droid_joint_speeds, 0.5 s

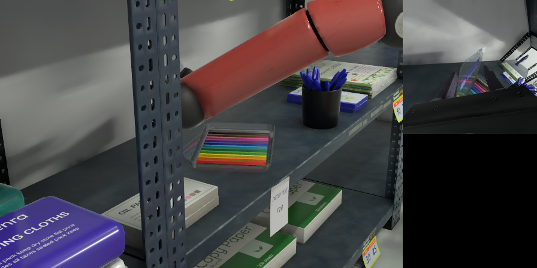R joints 46 31 -20 92 -79 64 75, 171 -615 153, -70 -68 -21, -61 42 67, 58. Torso joints 106. Camera 1027 53 469, -77 -54 -34, -56 83 -2

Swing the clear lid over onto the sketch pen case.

[-0.07, -0.18, -0.05, 0.25, 0.04, 0.02, 0.72, 0.60, 0.000]
